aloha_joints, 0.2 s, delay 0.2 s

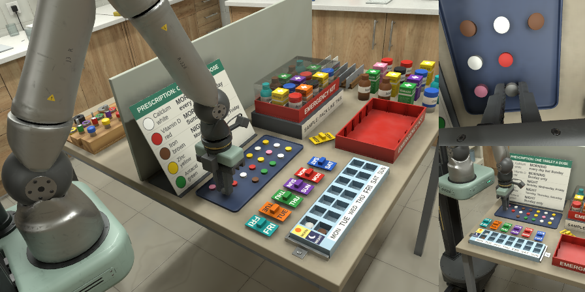R joints 10 24 0 134 0 22 -22, 392 -65 845, 0 0 -100, 20 -98 0, 17. Torso joints 504. Camera 1 -662 1412, 47 71 -53, 78 -61 -13
[0.183, 0.413, -0.001, 2.340, 0.008, 0.390, -0.388, 0.15, 0.504]

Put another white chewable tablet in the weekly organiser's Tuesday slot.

[0.315, 0.397, -0.004, 2.211, 0.007, 0.535, -0.521, 0.14, 0.504]
